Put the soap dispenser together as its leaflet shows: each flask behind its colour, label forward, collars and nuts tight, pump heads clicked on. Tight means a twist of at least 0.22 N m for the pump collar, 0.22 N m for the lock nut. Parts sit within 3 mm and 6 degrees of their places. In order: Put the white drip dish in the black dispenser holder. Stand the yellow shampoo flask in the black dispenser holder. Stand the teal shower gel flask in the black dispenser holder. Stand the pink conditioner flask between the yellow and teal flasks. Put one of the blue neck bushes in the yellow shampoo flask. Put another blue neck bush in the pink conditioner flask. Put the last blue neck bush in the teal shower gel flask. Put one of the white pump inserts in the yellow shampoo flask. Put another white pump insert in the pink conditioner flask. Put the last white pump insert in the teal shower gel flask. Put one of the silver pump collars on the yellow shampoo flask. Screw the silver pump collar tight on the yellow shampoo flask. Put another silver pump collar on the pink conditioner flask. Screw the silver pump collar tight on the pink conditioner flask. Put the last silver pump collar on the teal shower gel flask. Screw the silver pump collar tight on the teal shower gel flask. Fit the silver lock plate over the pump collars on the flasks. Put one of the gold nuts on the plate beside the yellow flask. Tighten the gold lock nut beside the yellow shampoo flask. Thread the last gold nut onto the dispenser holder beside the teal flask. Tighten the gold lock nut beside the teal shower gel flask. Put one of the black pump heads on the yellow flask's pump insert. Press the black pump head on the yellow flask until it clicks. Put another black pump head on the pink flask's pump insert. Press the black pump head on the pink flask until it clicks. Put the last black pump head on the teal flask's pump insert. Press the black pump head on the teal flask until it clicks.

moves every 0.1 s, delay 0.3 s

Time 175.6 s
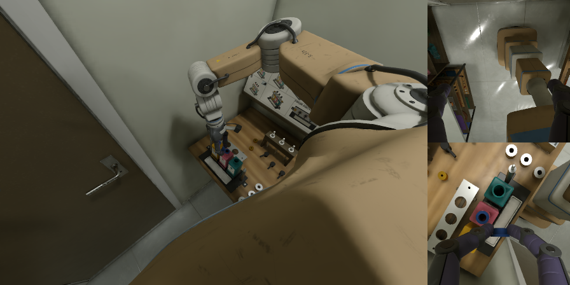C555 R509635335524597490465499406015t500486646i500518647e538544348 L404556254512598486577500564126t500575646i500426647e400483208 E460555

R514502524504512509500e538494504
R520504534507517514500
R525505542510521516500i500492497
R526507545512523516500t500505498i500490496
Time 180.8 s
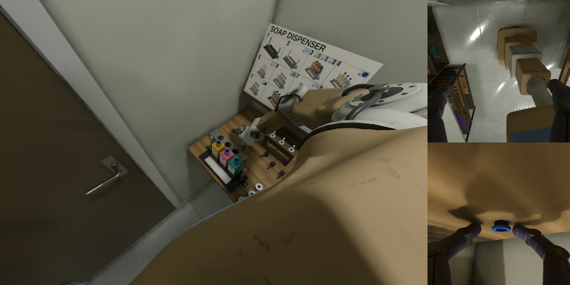C555 R540681396504570572400500506039t500470646i500525646e563579335 L403555254512598486577500564126t500575646i500426647e400483208 E460555

R499486498492500501500t500494502i500510503
R499485500487501502500
R500483500484502501500
R500484499484502501500
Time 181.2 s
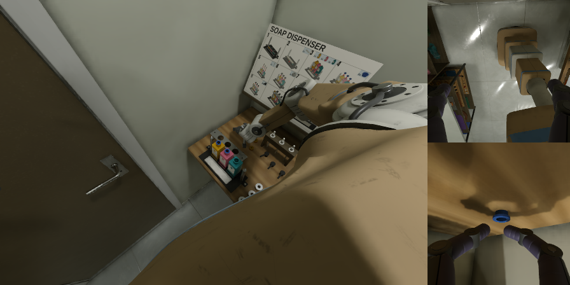C555 R539675395504573568400500506028t500476645i500521646e567574338 L403555254512598486577500564126t500575646i500426647e400483208 E460555

R499486498486501501500
R499492498488501501500
R500499499490502500500
R499500499493501500500
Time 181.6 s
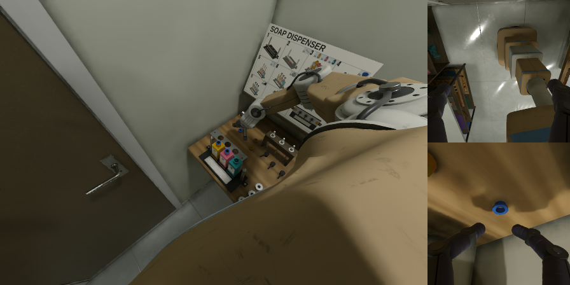C555 R539670395503587550400499508036t500474646i500526647e570566340 L403555254512598486577500564126t500575646i500426647e400483208 E460555

hold
R500498499
hold
R500499499
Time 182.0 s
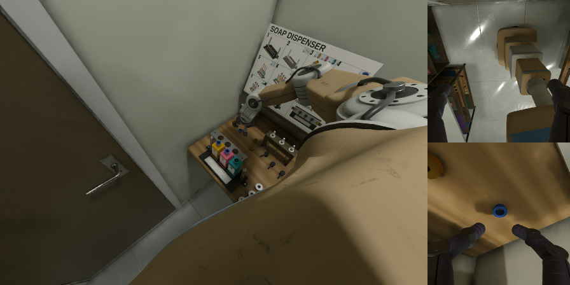C555 R539670395503591541400500509036t500474646i500526647e568566341 L403555254512598486577500564126t500575646i500426647e400483208 E460555

R500503500495500500500
R500507502489500501500
R500509503486500501500
R500510502487500501500
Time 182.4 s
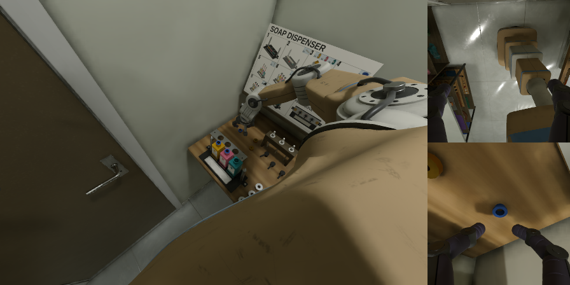C555 R539671395503592538400500509036t500474646i500526647e566566342 L403555254512598486577500564126t500575646i500426647e400483208 E460555

R499510500491500501500
R500510499497501500500
R503511498e469520486
R502508499
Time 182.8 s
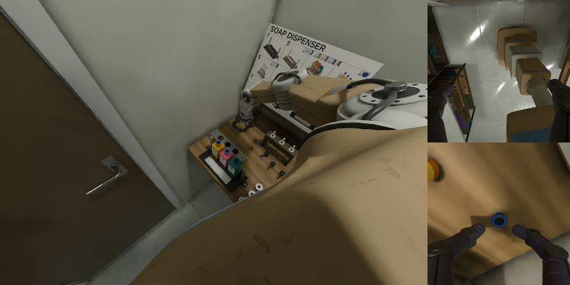C555 R539677396501598521400499509036t500474646i500526647e550572340 L403555254512598486577500564126t500575646i500426647e400483208 E460555

R499501499
R499500498
hold
hold
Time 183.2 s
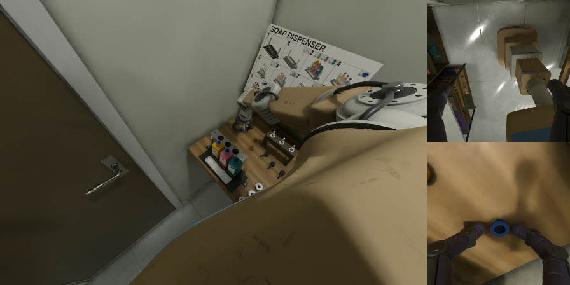C555 R539681397502598521400500509035t500473646i500525646e542578336 L404555254512598486577500564126t500575646i500426647e400483208 E460555

Rt500505500i500496500
hold
hold
Rt500505500i500496500
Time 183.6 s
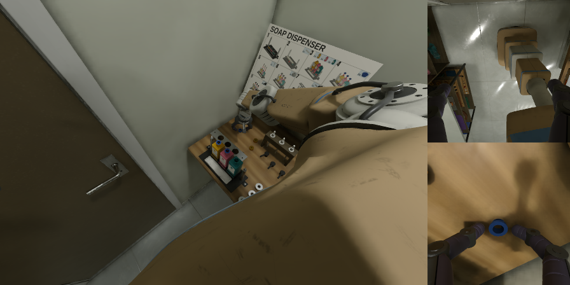C555 R539681397502598521400500510035t500473646i500525646e541579335 L403555254512598486577500564126t500575646i500426647e400483209 E460555

Rt500505500i500496500
R500500496t500505500i500496500
Rt500505500i500496501
R499500496500499501500t500506500i500496501
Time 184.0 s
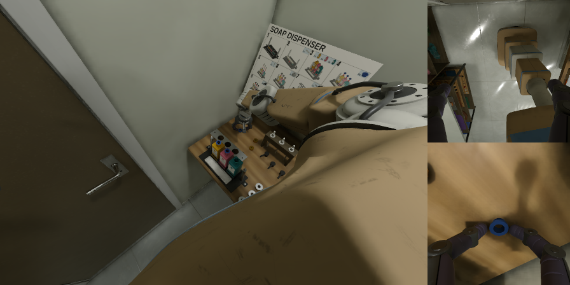C555 R539681398503598521400500510028t500477646i500521646e540579335 L403555254512598486577500564126t500575646i500426647e400483209 E460555

Ri500496500
Rt500503499i500497499
Rt500506497i500492496
Rt500510496i500487495
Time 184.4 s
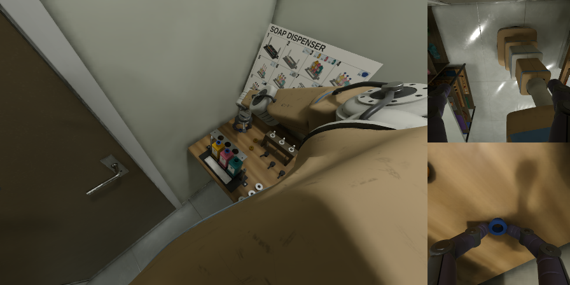C555 R539680398502598521400501509021t500480647i500517647e541579335 L403555254512598486577500564126t500575646i500426647e400483209 E460555

R501500496t500511496i500487495
R502493495500501501500i500488496e514486511
R501483495500500500500t500510497e532471521
R499471492500495500500e547464522
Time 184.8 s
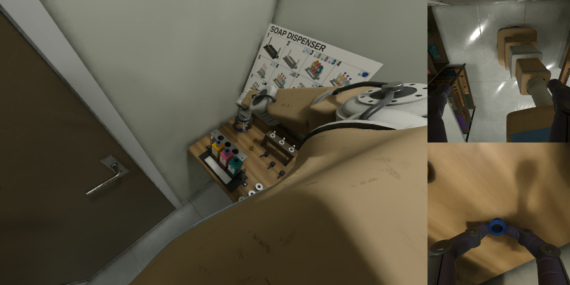C555 R539681397502598521400500509019t500480646i500516646e541579335 L403555254512598486577500564126t500575646i500426647e400483208 E460555

R498465485500491501500i500487495
R496462474500487501500
R493463462500484500500
R490465456500483500500
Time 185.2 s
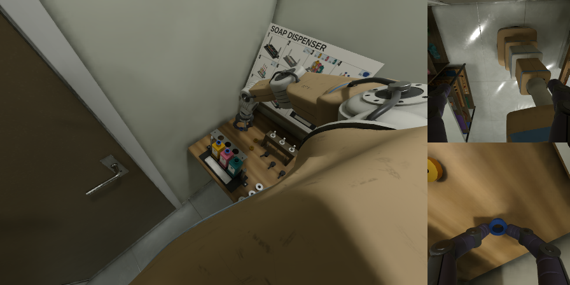C555 R539673395502598521400501505019t500481646i500516646e554569342 L404555254512598486577500564126t500575646i500426647e400483208 E460555

R489470456499484500500
R488473454499484500500
R488475453499483500500
R488476452499483500500
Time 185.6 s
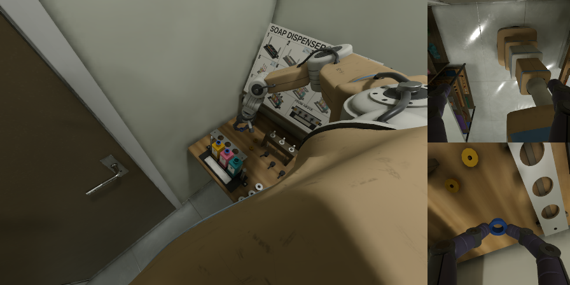C555 R535657377496598522402501479019t500481646i500516646e576554343 L403555254512598486577500564126t500575646i500426647e400483208 E460555

R488477450499483500500
R488480449499483500500
R489483450499484500500
R489487450499486500500e490499505
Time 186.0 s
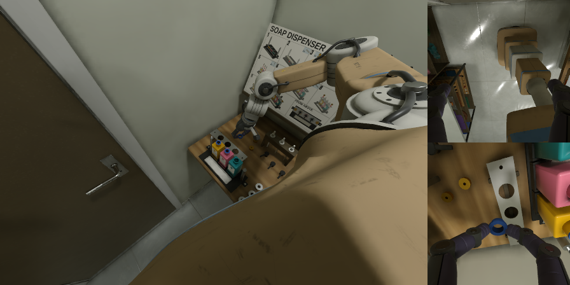C555 R530648359491598520409500458019t500481646i500516646e582550341 L403555254512598486577500564126t500575646i500426647e400483208 E460555

R491492452499489500500
R495499462499493500500
R499506475t500507498i500489496
R501506486t500504499i500493498
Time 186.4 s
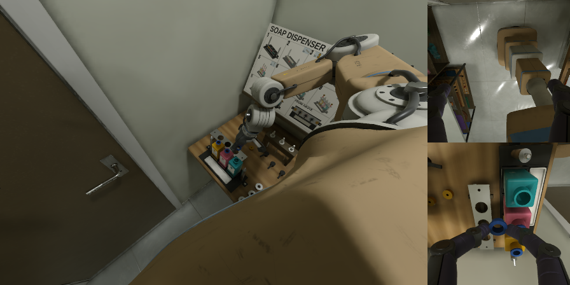C555 R525642338487598517421500439019t500481646i500516646e581550342 L403555254512598486577500564126t500575646i500426647e400483209 E460555

Rt500503499i500494498
R500499498t500504499
hold
Ri500495498
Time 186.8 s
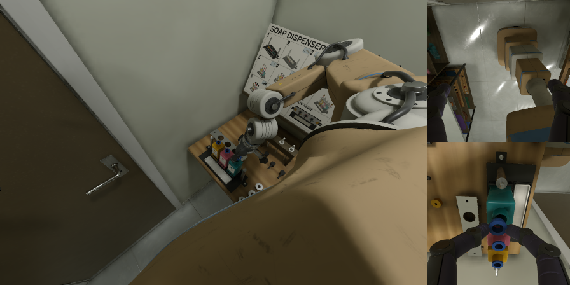C555 R525644329486598516423500436020t500480646i500516646e577553343 L403555254512598486577500564126t500575646i500426647e400483208 E460555

R498500499
R496502499501500499500
R496503499
R497503499
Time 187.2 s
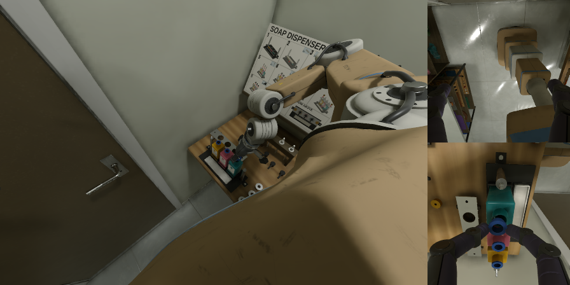C555 R524644329486598516423499436020t500480646i500516646e577553343 L403555254512598486577500564126t500575646i500426647e400483208 E460555

R498503499
R499503499
hold
hold
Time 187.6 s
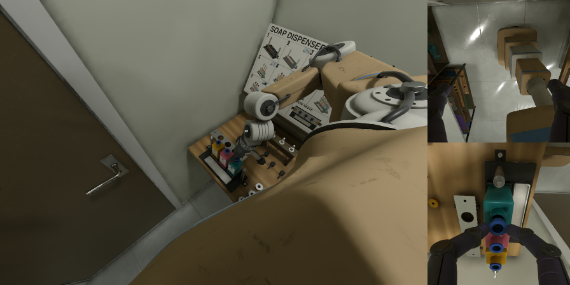C555 R523646330487598516423501436020t500480646i500517646e574554343 L403555254512598486577500564126t500575646i500426647e400483208 E460555

hold
R501499498
R501500499
R501501499
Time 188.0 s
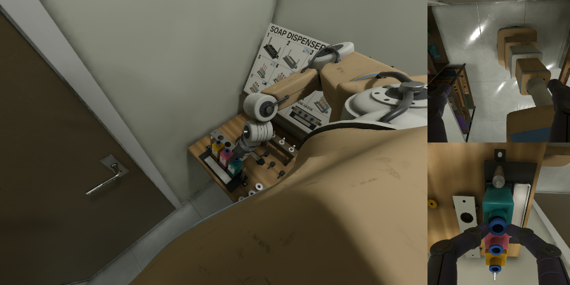C555 R523647330487598516423501436020t500480646i500517646e574555343 L403555254512598486577500564126t500575646i500426647e400483208 E460555

R500501499
R500501499
R500502498
R500502498
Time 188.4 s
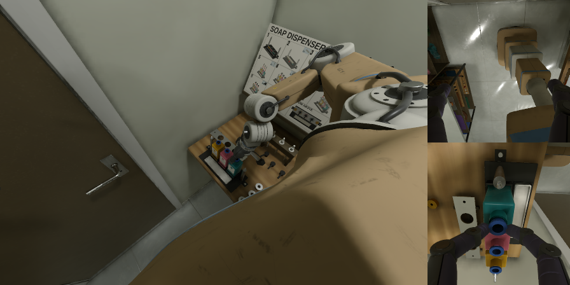C555 R523648330487598516423501436020t500480646i500517646e575555343 L403555254512598486577500564126t500575646i500426647e400483208 E460555

R500501499
R500500499
hold
hold
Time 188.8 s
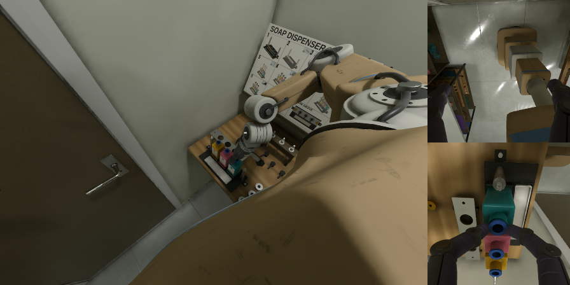C555 R523649330487598516423501436020t500480646i500517646e575556343 L403555254512598486577500564126t500575646i500426647e400483208 E460555

Rt500502499i500497499
Rt500501500i500499500
Rt500498500i500502500
Rt500496500i500504500
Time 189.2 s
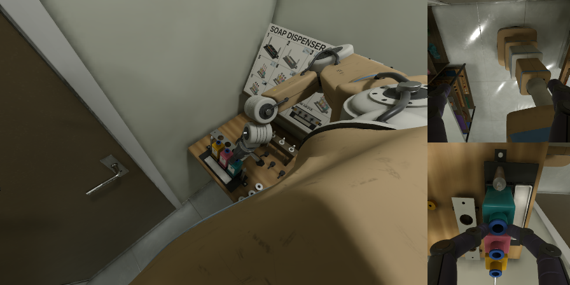C555 R523649330487598516423501436020t500480646i500517646e575556343 L403555254512598486577500564126t500575646i500426647e400483209 E460555

Rt500495500i500505500
hold
Rt500499500i500503500
Ri500502500
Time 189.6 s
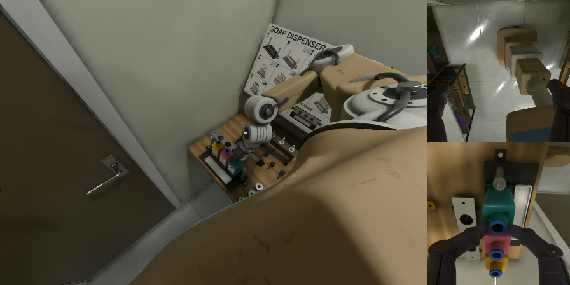C555 R523649330487598516423501436025t500478646i500519646e575556343 L403555254512598486577500564126t500575646i500426647e400483208 E460555

R500494498500501500500
R500485499499504500500i500501500
R504478503498511500500
R513477510496522499500
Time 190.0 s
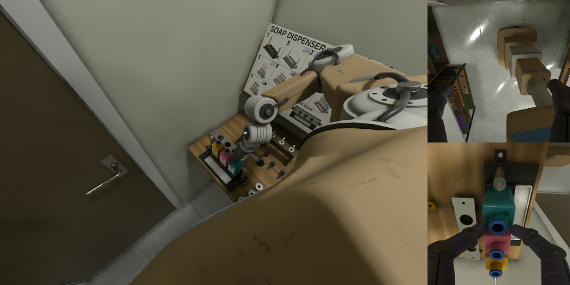C555 R523649330487598516423501436031t500475646i500523647e575556343 L403555254512598486577500564126t500575646i500426647e400483208 E460555

R520480516495530499500
R525484520495534499500
R527489521496535499500
R528491523497536498500
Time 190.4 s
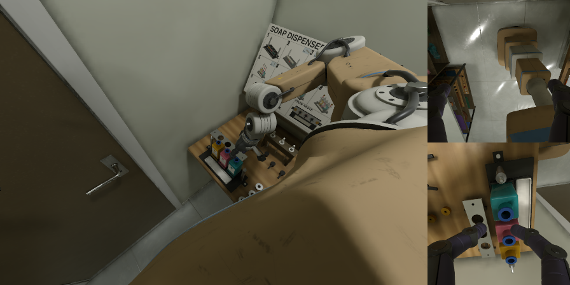C555 R528640334492599514408498462032t500475646i500524647e579549343 L403555254512598486577500564126t500575646i500426647e400483208 E460555

R528493523498536498500
R527495522498535498500
R527496523499535498500
R528498523500535497500
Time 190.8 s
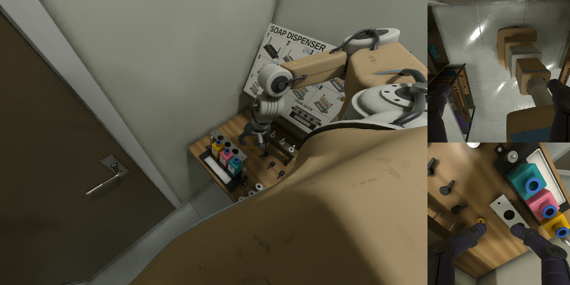C555 R539636343499599512400498508032t500475646i500524647e586546340 L403555254512598486577500564126t500575646i500426647e400483208 E460555

R529499523501536497500
R529500522502535497500
R528502521502534496500e500497501
R529505522503535496500
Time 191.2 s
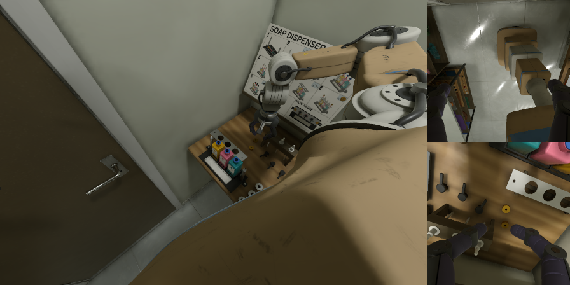C555 R551636354508599508419502559032t500475646i500524647e591544337 L403555254512598486577500564126t500575646i500426647e400483208 E460555

R525508519504533496500
R521511513504528496500
R514509508504519497500
R506504502502509498500
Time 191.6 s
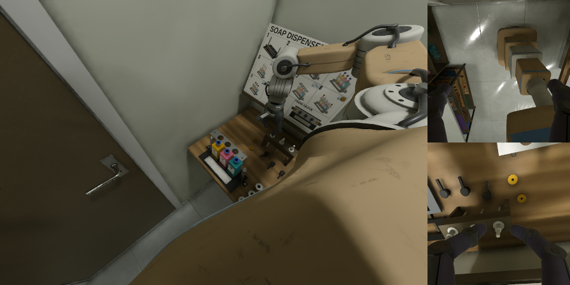C555 R564638364516599504460503592032t500475646i500524647e592543336 L403555254512598486577500564126t500575646i500426647e400483208 E460555

hold
R499498498
hold
hold
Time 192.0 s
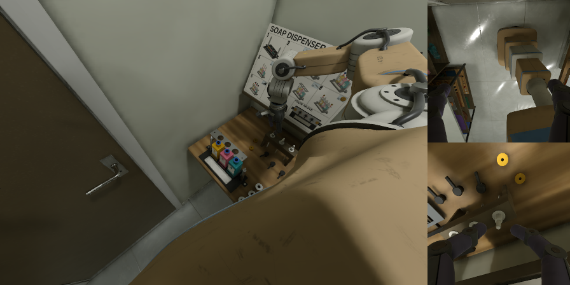C555 R569642367521598503483501599032t500475646i500524647e590545337 L403555254512598486577500564126t500575646i500426647e400483208 E460555

R505506500501500501500t500504500i500496500
R510514501t500504499i500496499
R509517500t500504500i500496500
R505517499t500503499i500496499
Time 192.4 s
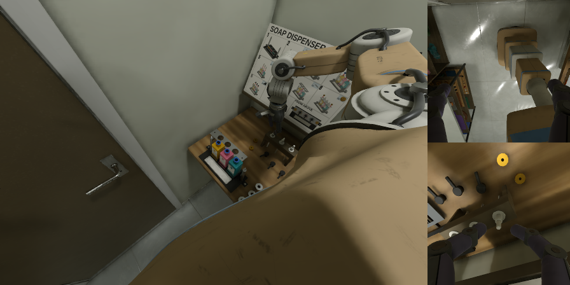C555 R569642367520598503483500599032t500476646i500524647e590545337 L403555254512598486577500564126t500575646i500426647e400483208 E460555

R502514498t500499500i500501500
R501511498t500500501i500500501
R500506498t500500501i500501501
Rt500501500
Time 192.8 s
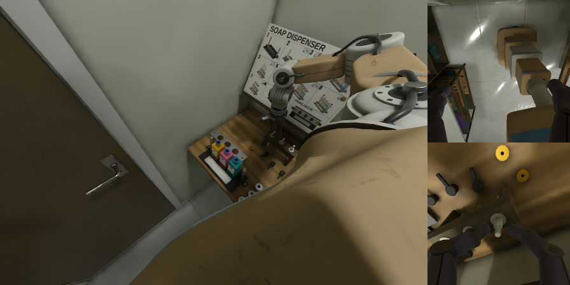C555 R572650368520598503483500599022t500480646i500519646e589547337 L403555254512598486577500564126t500575646i500426647e400483208 E460555

hold
hold
hold
hold
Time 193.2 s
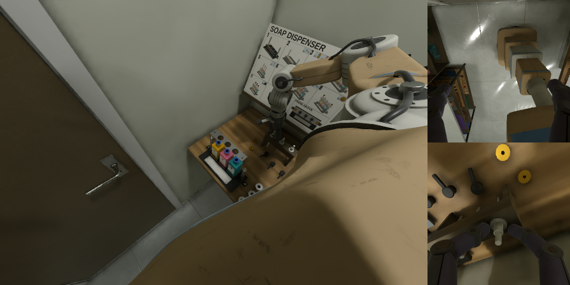C555 R573653368520598503483500599023t500480646i500520647e589549338 L403555254512598486577500564126t500575646i500426647e400483208 E460555

hold
R500497498
hold
hold
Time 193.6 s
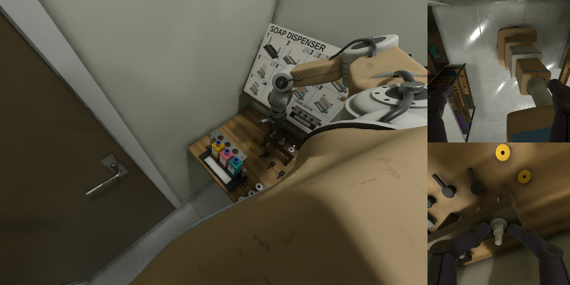C555 R573653368520598504483500599023t500480646i500520647e589549338 L403555254512598486577500564126t500575646i500426647e400483208 E460555

hold
Rt500505500i500494500
hold
Rt500505500i500494500
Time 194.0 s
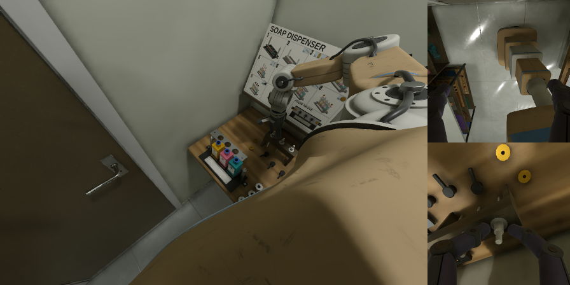C555 R573652367520598504483500599023t500480646i500520647e589548337 L403555254512598486577500564126t500575646i500426647e400483208 E460555

Rt500505500i500494500
Rt500505500i500494500
Rt500502500i500497500
Rt500505498i500491496
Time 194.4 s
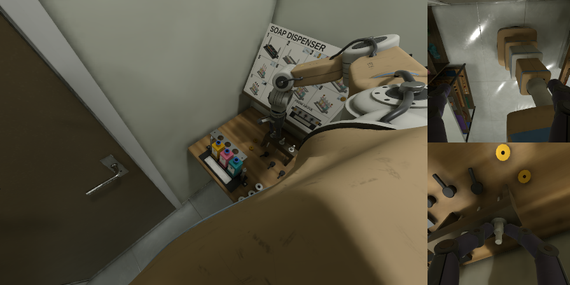C555 R573652367520598504483500599012t500486646i500514647e589548337 L403555254512598486577500564126t500575646i500426647e400483208 E460555

Rt500510495i500483492
Rt500515493i500477488
hold
R499491498t500515493i500477489
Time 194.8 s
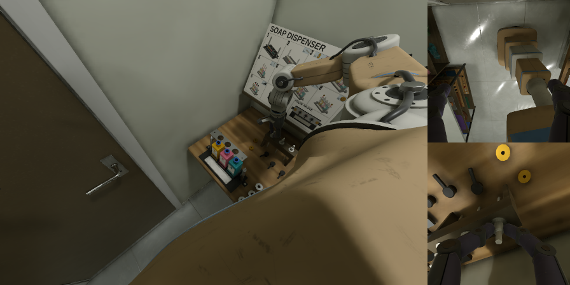C555 R573652368520598504483500599009t500487646i500512647e589548337 L403555254512598486577500564126t500575646i500426647e400483208 E460555

R499478498
R500465499
R501458499
R500460498
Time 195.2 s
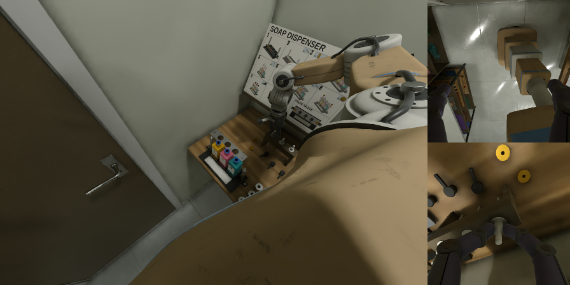C555 R572648367520598504483500599007t500488646i500511647e590547337 L403555254512598486577500564126t500575646i500426647e400483208 E460555

R500469498500500499500
R500476499
R500478499e499490501 Le501500502
R495480498e495484504 Le501500503
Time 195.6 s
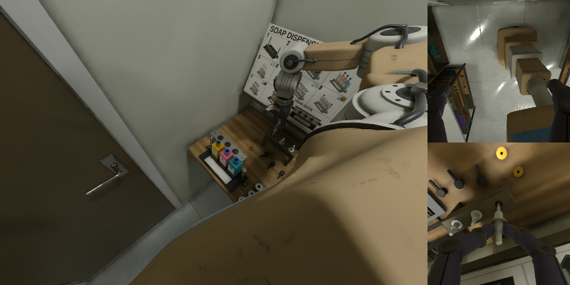C555 R572633368520598504483499599007t500488646i500511647e595542334 L403555254512598486577500564126t500575646i500426647e400483208 E460555

R487481499e489482508 Le501500503
R478483500500498500500e483484511
R468486498500493500500
R461489495500487500500
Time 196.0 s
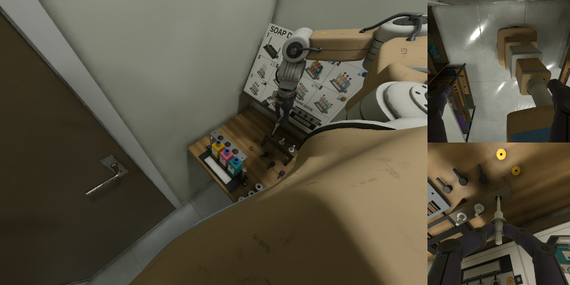C555 R571626367520598504483499599007t500488646i500511647e595538334 L403555254512598486577500564126t500575646i500426647e400483208 E460555

R460491492500483500500
R461493490500481500500
R461494489499481500500e471488512
R461494489499481500500e467483511
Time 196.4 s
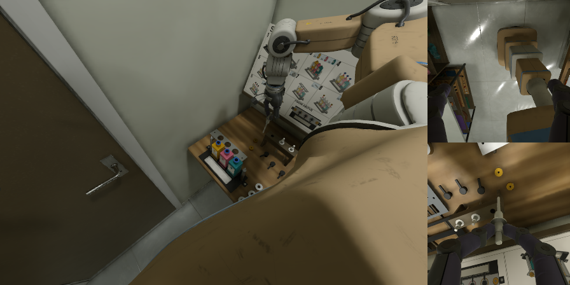C555 R555620367519598508466499594007t500488646i500511647e585532341 L403555254512598486577500564126t500575646i500426647e400483208 E460555

R461493489500481500500
R462494488500481500500
R462495487500481501500
R462496487500481501500
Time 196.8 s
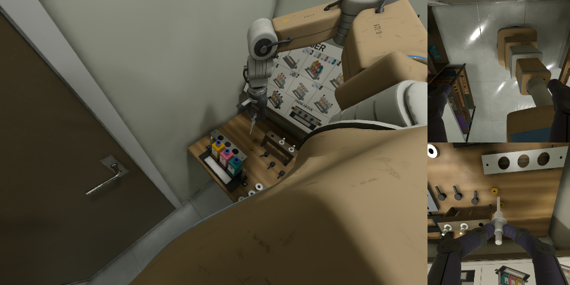C555 R540619363517598512444500583007t500488646i500511647e575527344 L403555254511598486577500564126t500575646i500426647e400483208 E460555

R462496486500481500500
R462496486500481500500
R463497486500481500500
R467499487500483500500e469495499
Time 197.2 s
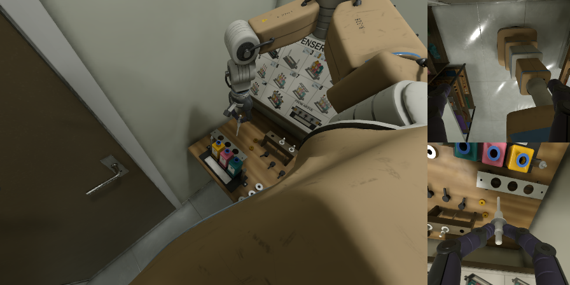C555 R523617359513598517422500563007t500488646i500511647e562525347 L403555254511598486577500564126t500575646i500426647e400483208 E460555

R473500489500486501500
R483500493500491501500
R493500496
hold
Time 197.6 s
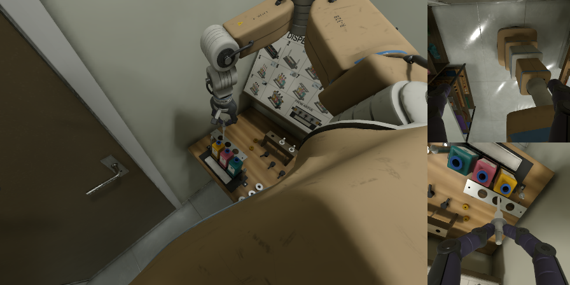C555 R508617353509598520408500540007t500488646i500511647e548523348 L404555254512598486577500564126t500575646i500426647e400483208 E460555

hold
hold
hold
hold
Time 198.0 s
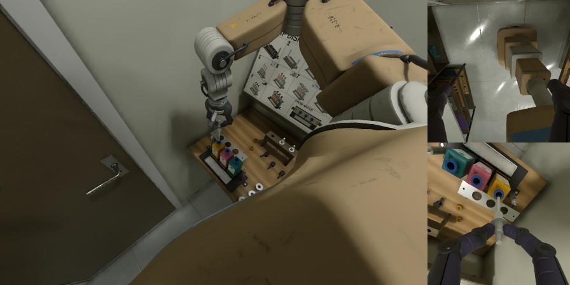C555 R504617352507598520406499535007t500488646i500511647e544523347 L404555254512598486577500564126t500575646i500426647e400483208 E460555

R501499498
hold
hold
R501504499499500500500
